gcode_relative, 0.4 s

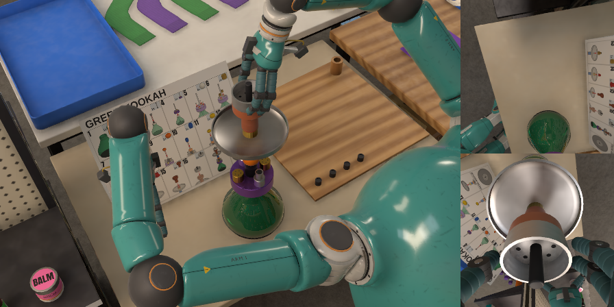R 413 146 449, 13 30 -94, -92 40 0, 78, tips 0 -50 145, 12 46 147, -12 45 147. L 453 403 272, 0 0 -100, 93 -36 0, 126, tips 0 102 126, 12 -100 130, -12 -103 128. Base. Camera -228 661 1231, 53 -37 -76, -63 -78 -5

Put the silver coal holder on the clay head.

T1 G91 G1 X0.0 Y0.0 Z9.4 A0.0 B0.0 C0.0 S86.5
T1 M100 (index) 0.0 1.0 0.0
T1 M100 (middle) 0.0 1.0 0.0
